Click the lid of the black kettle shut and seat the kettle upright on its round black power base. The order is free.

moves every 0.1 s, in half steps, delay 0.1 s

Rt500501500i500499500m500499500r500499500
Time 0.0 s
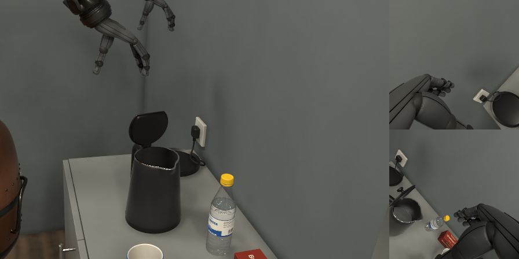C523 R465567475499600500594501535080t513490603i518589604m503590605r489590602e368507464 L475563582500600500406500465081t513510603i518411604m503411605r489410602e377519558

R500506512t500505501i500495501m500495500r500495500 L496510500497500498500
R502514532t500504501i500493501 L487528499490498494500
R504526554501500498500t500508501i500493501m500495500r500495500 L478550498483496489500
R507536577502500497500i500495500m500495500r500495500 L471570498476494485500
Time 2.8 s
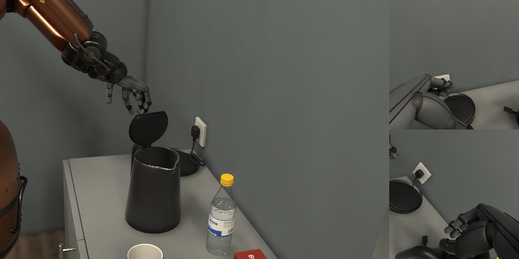C523 R468612535508600503593492535007t513527605i518545606m504548606r490547602e389519499 L453620578540571442414507449081t513510603i518411604m503411605r489410602e350553616

Rt500506500m500495500r500495500 Lt533475500i501490495m500490498r500496499
Rt500506500m500496500 Lt549450488i503477486m500482496r498486494
Rt500506500 Lt540430470i504473480m500468485r497481490
Rt500504498i500498499m500498499 Lt505426460r497479487
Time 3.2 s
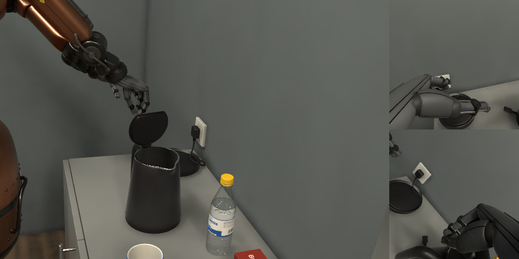C523 R468612535508600503593492535000t513533605i518543606m504543606r490543602e389519499 L453620578540571442414507449062t562466594i520392594m503390600r488397597e350552616

Rt500506498i500497499m500498499 Lt486448469i502490490m500484489
Lt487475483m500492492r498489490
Ri500496499 Lt492491493i501500499m500496497
Lt497498499i499516508m501509506r500501500
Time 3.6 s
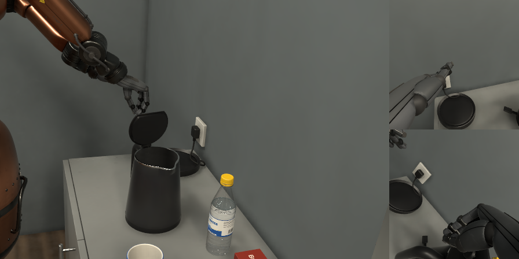C523 R468612535508600503593492535000t513535604i518543606m504541605r490543602e389519499 L453620578540571442414507449024t552416563i522385587m503373587r485381584e350552616

Lt500501502i498535507m501533514r502520511
Ri499497499 Lt503504504i498543499m501549507r503538510
Lt503505504m500540499r503543503
Lt503503502m500522495r502531495
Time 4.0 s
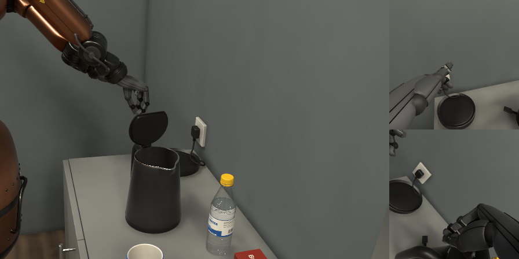C523 R468612535508600503593492535000t512535605i518542606m504541605r490543602e389519499 L453620578540571442414507449000t553418566i520428591m504420598r488418595e350552616

Lt501502501i500504497r501516495
Li500502498m500505497r500507497
hold
Lm500502498r500501499
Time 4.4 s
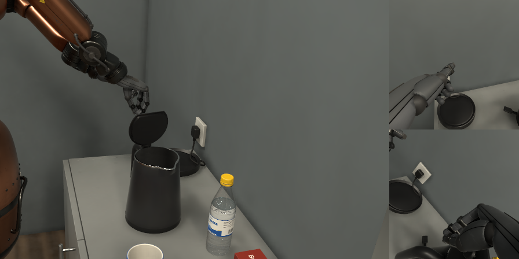C523 R468612535508600503593492535000t512535605i518542606m504541605r490543602e389519499 L453620578540571442414507449000t554420567i520432588m504429593r489434589e350552616

hold
hold
R512498481
R523498463
R532496449t500504499
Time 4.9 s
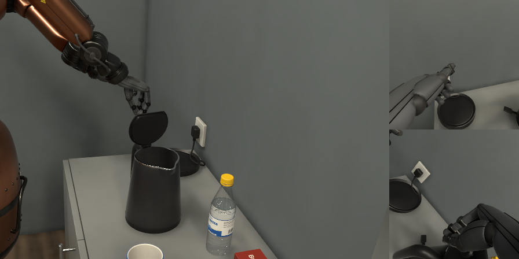C523 R471612531508600503593492535000t512535605i518542606m504541605r490543602e392518496 L453620578540571442414507449000t554420567i520432588m504430593r489434589e350552616

R537496443501500498500
R539498442i500498499
R539502442t501503498
R537510443t501503499
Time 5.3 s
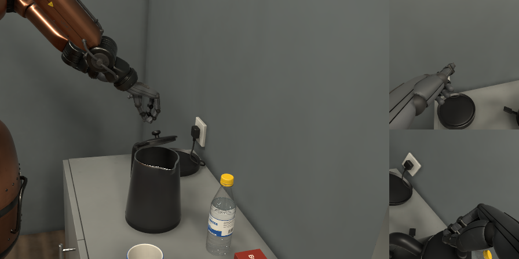C523 R479612519508600503593491535000t512534605i518541605m504541605r490542602e401518484 L453620578540571442414507449000t554420567i520432588m504430593r489434589e350553616

R534520448
R529526457t501505499
R523528467t501505498 L499502497498500499500
R515530476 L503510488491498495500
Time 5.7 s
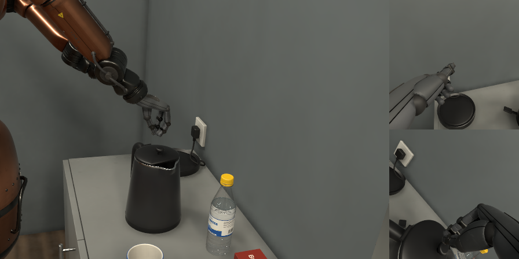C523 R486618509508600503593491535000t512533605i518540605m504541605r490542602e410520475 L453620578540571442414507449000t554420567i520432588m504430593r489434589e350553616

R509530485 L508522476483496489500
R506530490 L510530469478496486500
R505526491 L513534463474494484500
R503514495 L514538459471494482500
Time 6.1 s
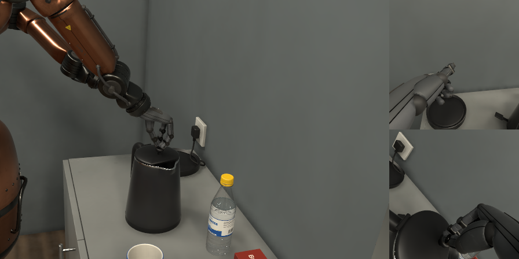C523 R487623507509600503593491536000t513533604i518540605m504541605r490542602e415523472 L456626571548557433417507445000t554420567i520432588m504430593r489434589e350574623

R502510497t501516493i500494497m500496498 L514538459471494482500
R503496495t503528485i499486492m501492496 L516538458473494483500
R504480490t505534480i498482490m501491495 L516538458473494483500
R502458473 L514538459473494483500
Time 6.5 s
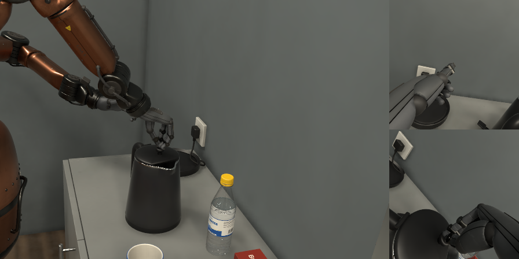C523 R488622506508600503593491535000t512538602i517541605m505540605r490542602e413522471 L459634561557534426420505441000t554420567i520432588m504430593r489434589e348607622

R498446454t506529482 L512536458473494483500
R496446441 L511536455471494482500
R499452441t507527483i498482490 L513536456473494483500
R501464453 L513532463475494487500e491600424
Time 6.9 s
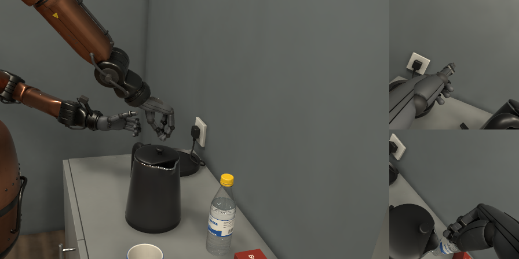C523 R488610494508600503593491535000t510542602i517539604m502540605r490542602e406517462 L462641552564510424423502436000t554420567i520432588m504430593r489434589e346638607

R499476467t507526484 L511526471480496490500e494570437
R499488483t505516491i498489494m502494496 L505514484490498494500e497538463
Rt503507496i500494498m502497498 L500504496
Rt501501499i500498499m502499499
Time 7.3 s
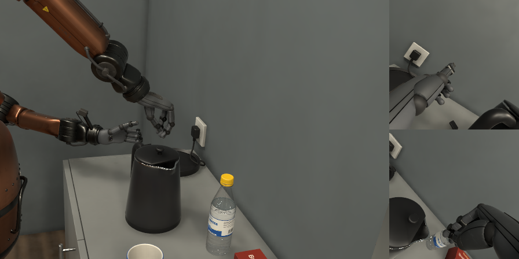C523 R487607490508600503593491535000t511543601i519539604m502541605r490542602e404516459 L464644548566500424424500434000t554420567i520432588m504430593r489434589e345647599

Rt500494502i500502501m501500501
Rt499496501m501500500
R500498500t499498500i500501500m500499500
Rt499498500m500500499
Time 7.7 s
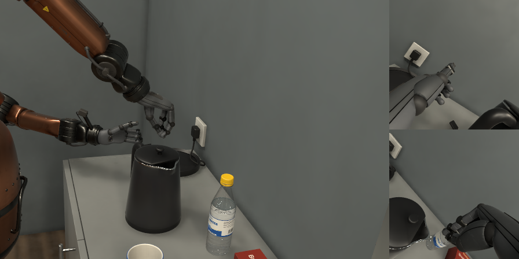C523 R488607490508600503593491535000t512540602i520541605m504541605r490542602e404516459 L464644548565500424424500435000t554420567i520432588m504430593r489434589e345647599

R498500499m499500500 L501500498
R497500482499500502500t498489502i501506502m499509502r499508502 L507502485
R496498460t498468504i503526504m498529505r499523504 L516504467e529500495
R495496431498500503500t497455502i502543500m497544502r499541501 L525506448e549496493
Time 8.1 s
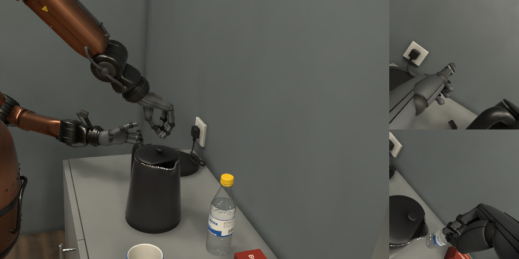C523 R487607486508600503593492535008t510529604i521550608m502551608r489551605e403516456 L465645545565500424424500435000t554420567i520432588m504430593r489434589e348648598

R493498409497500508500t500459498i499538497m501539498r500539497 L532506433e562496484
R490498398497500508500t501474496i498524495r501525496 L530506432e563496482
R490496398497502508500i497512496 L526506439e559492485
R492496418t502496500 L513506449e545492488
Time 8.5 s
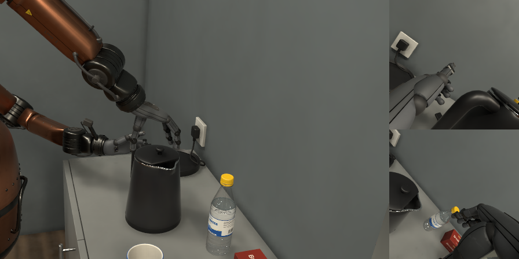C523 R485607465502600501594498535080t510489602i520585606m503589606r489589603e400517445 L472646531565500424424500435000t554420567i520432588m504430593r489434589e361646595

R494496442498500503500e492500486 L502504459e530494490
R496498469t501501501 L500502469e521496492
R499498490i500503499 L501500475e519496493
Rt501501501i499503499 Le512498496
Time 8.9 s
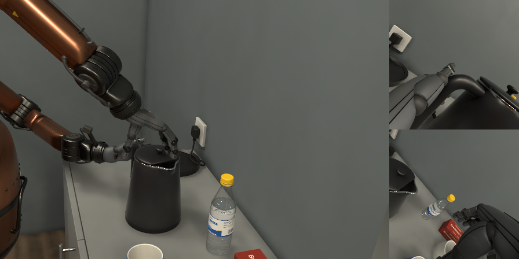C523 R484606457501600500594499535080t512489603i519587605m503590606r489590602e399516442 L472647524566500425425500434000t554420567i520432588m504430593r489434589e366645593

L501500494
hold
R500500500 Lt500500501
Li499508496m500509496r500508496
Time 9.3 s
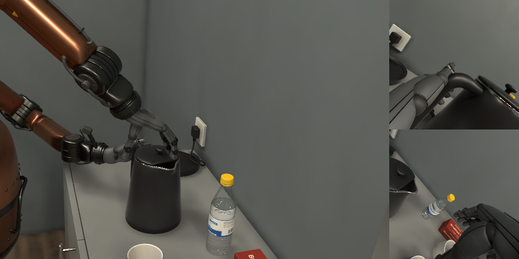C523 R484606457501600500594499535080t513489603i518589604m503590606r489590602e399517442 L472647523566500425425500434000t554420566i520432588m504430593r489434589e367645592

Li499521483m500522481r501521481
Li499519482m500521480r501520481
Li500513484m500515482r500514483
L500500500i501501499m500501499r500501499
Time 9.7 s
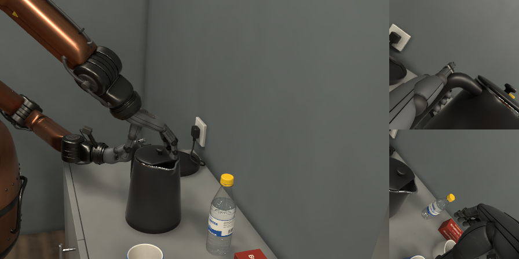C523 R484606457500600500594500535080t513489603i518589604m503590606r489590602e399517442 L473647523566500424424500434000t556419566i518452573m504452574r490455571e367645592

Li501501498m500501498r500501498
Li500502497m500501497r500501498
R498500499 Li500502496m500502496
L499500502500500500500i500503496m500502496r500502497
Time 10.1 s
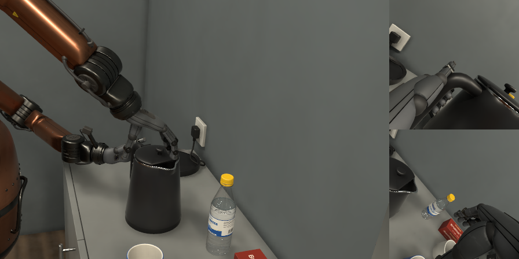C523 R484607457500600500594500535080t513489603i518589604m503590606r489590602e399517442 L473647523565500424424500435000t557420565i519453573m504454573r490456570e367646592

L497494501497500498500i500502496m500502496r500502497e501498503
L497488501493500493500e503496502
L499482502492500490500i500502496m500502496r500502497e505496503
L499476502492500490500i500502496m500502496r500501497e505494503
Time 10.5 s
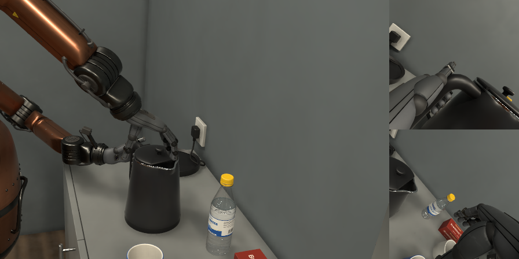C523 R484607457500600500594500535080t513489603i518589604m503590606r489590602e399517442 L473645523565493425424501434000t556420567i519456572m504456571r490457568e367646592

L497474501490500489500r500501497e505494503
L497476501490500489500i500502497m500501497r500501497e506494501
L498476499490500489500m500501497e507496500
L498474499490500489500t498499500r500501498e507496500
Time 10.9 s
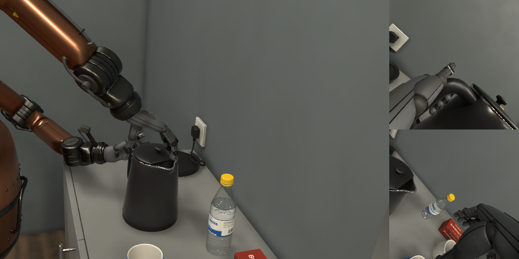C523 R484607457500600500594500535080t513489603i518589604m503590606r489590602e399517442 L473641523565483426425502434000t554420567i518459571m504458568r490458565e368645592

L498468499490502489500i500501496r500501498e513488506
L497462501490502489500t498499500m500501498e520480510
L498456499492500490500t498499500e524472515
L498454499i500500495m500500498r500500498e527464517
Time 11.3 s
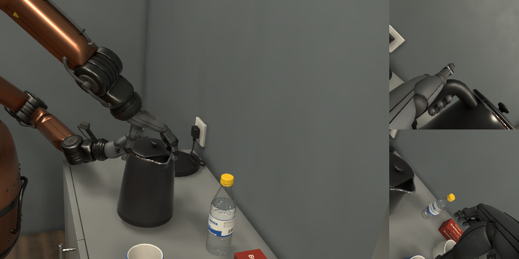C523 R484607457500600500594500535080t513489603i518589604m503590606r489590602e399517442 L472634523563477426424504435000t552419567i518460572m504460567r490459563e372640595

L498464499i500500495m500500498e519474512
L498482499493500496500r500500499e506494501
R497498501 Lr500500499
Li500500496m500500498
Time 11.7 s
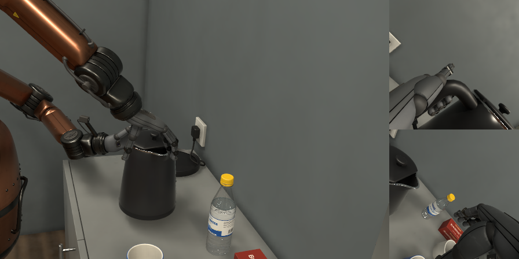C523 R484607457500600500594500535080t513489603i518589604m503590606r489590602e399517442 L472631523563475426424504435000t552418567i518461571m504460567r490460563e375636597

hold
L498492499493500496500
L500492504493498496500i500500496m500500498r500500499
L500494519493494496500e504486509
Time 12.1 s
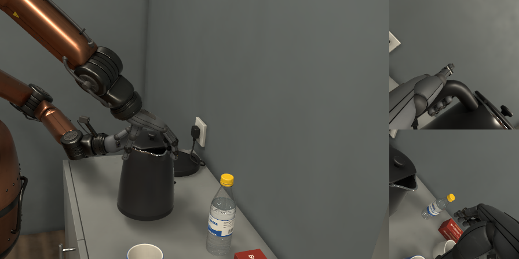C523 R484607457500600500594500535080t513489603i518589604m503590606r489590602e399517442 L473631523563475426425504434000t552418567i518461571m504461566r490460563e374637596

L500494535495490497500e508468521
L501494552495486497500e505464526
L503494568496482495500m500500498r500500499
L507494584496480495500i500500496
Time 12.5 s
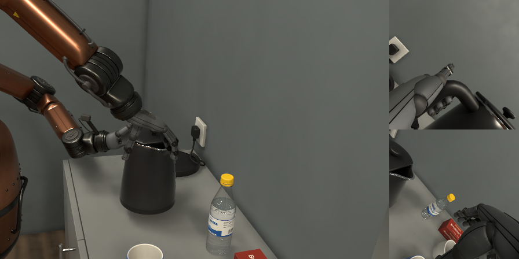C523 R484607457500600500594500535080t513489603i518589604m503590606r489590602e399517442 L473631535570474433431504427000t552418567i518462571m504461566r490460562e375630602

L508494594495480497500
L507494596495480497500r500500499
L507494596495480497500i501500495
L509496595495480497500
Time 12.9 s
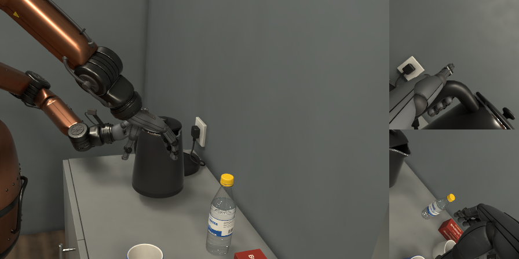C523 R484607457500600500594500535080t513489603i518589604m503590606r489590602e399517442 L476631556579474444443504418000t552418567i518463571m504462566r490461562e369628607

L509496595495482497500
L509494595495480497500
L509494592495480497500
L507494584495482497500r500500499
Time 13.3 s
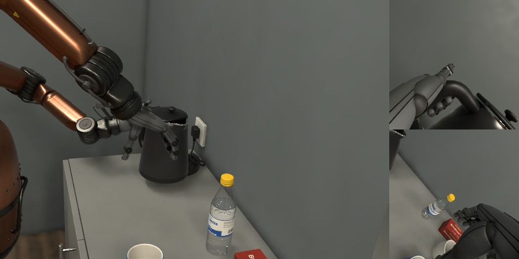C523 R484607457500600500594500535080t513489603i518589604m503590606r489590602e399517442 L478632577586474456456504411000t552418567i518463570m504462566r490461562e365626610

L508492575495484497500
L508494564495486497500
L505496553495490497500e496504500
L504496543496492495500e494506499
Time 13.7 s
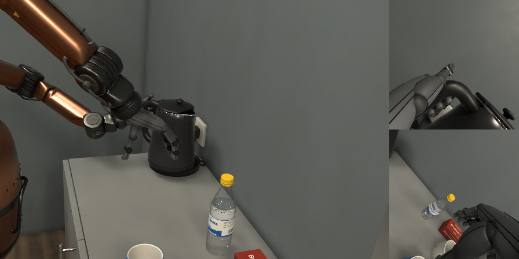C523 R484607457500600500594500535080t513489603i518589604m503590606r489590602e399517442 L480633593590475465465503406000t552418567i518463571m504462566r490461562e363624611

L502494534496492495500
L501494524496494495500
L501494517496494495500
L501494510
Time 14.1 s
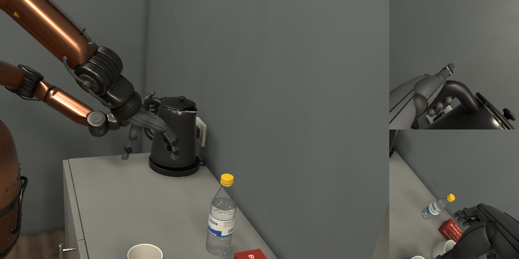C523 R484607457500600500594500535080t513489603i518589604m503590606r489590602e399517442 L481633599592474470469503405000t552418567i518463571m504462566r490461562e363625611

L501492506
hold
hold
L497492498
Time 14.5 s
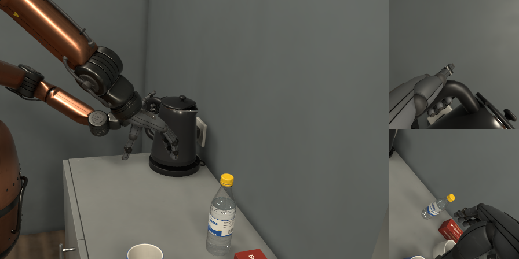C523 R484607457500600500594500535080t513489603i518589604m503590606r489590602e399517442 L481633600592474470470503405000t552418567i518463571m504462566r490461562e363624611

L497492498499500494500
L498492499
hold
L500494500
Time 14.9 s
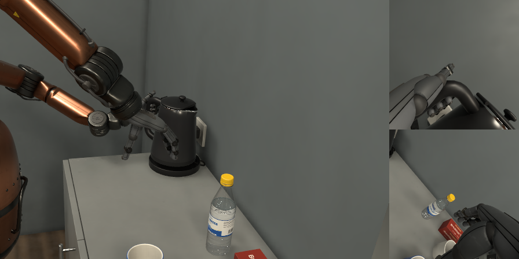C523 R484607457500600500594500535080t513489603i518589604m503590606r489590602e399517442 L481633600592474470470504405000t552418567i518463571m504462566r490461562e363624611

L504502505
L505510508
L502514504
L498512499
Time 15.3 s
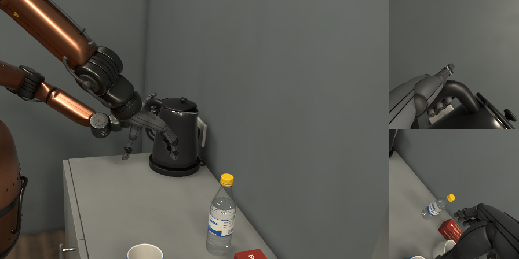C523 R484607457500600500594500535080t513489603i518589604m503590606r489590602e399517442 L482636602592474470470504405000t552418567i518464570m504462566r490461562e364625610

L495512497498500492500
L494510499
L497504498i500499496
hold
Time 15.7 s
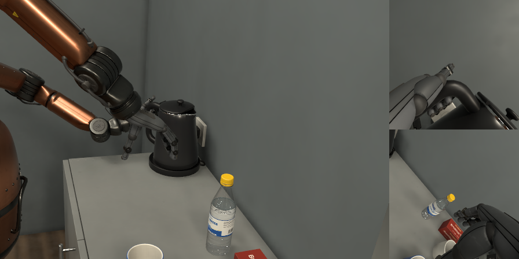C523 R484606457500600500594500535080t513489603i518589604m503590606r489590602e399517442 L481638602591472470470506405000t552418567i518464569m504462566r490461562e364627609

hold
L499492497
L499484497
L499478497
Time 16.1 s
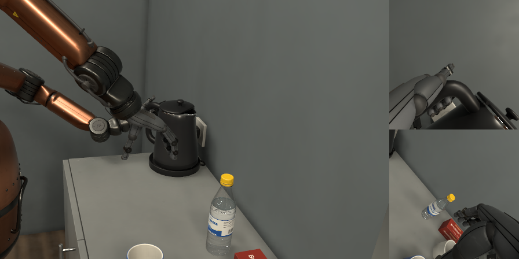C523 R484607457500600500594500535080t513489603i518589604m503590606r489590602e399517442 L481638602591472469470505405000t552418567i518464569m504462566r490461562e364627610

L498476499496498495500
hold
hold
L499490497
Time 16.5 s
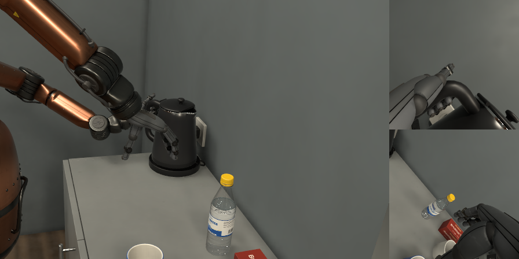C523 R484607457500600500594500535080t513489603i518589604m503590606r489590602e399517442 L481636602591472470470505405000t552418567i518464570m504462566r490461562e364626610

hold
L500490500
L503492502
L505494503498500496500
